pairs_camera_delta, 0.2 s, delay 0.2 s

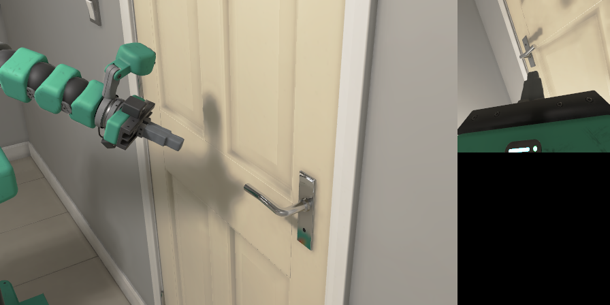R -99 -18 1012, 91 42 -6, 29 -52 80, 0. Camera 1542, -3 -89 -45

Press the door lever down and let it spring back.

position x=+19 y=+19 z=-20 rotation rx=-2.1 ry=-0.1 rz=-3.5 grip=+1
